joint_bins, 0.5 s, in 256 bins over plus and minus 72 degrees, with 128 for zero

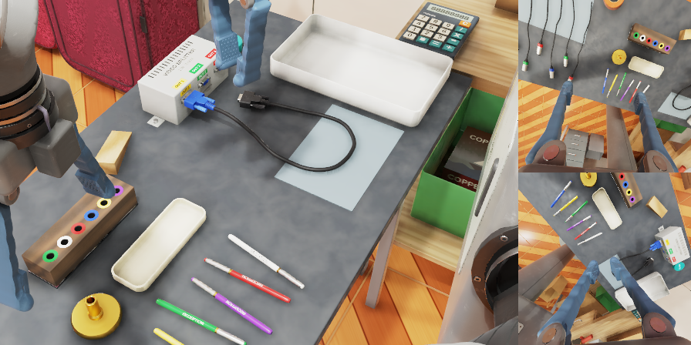R joints 94 33 -71 119 -127 136 -20, 399 -101 303, 0 0 -100, 84 -54 0, 23. L joints 112 44 -98 113 -109 111 -147, 458 179 280, 0 0 -100, 2 -100 0, 124. Camera 140 432 757, 27 -62 -73, -92 -39 -1

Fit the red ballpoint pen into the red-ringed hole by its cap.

111 117 125 127 111 125 171 48 128 128 128 128 128 128 128 255
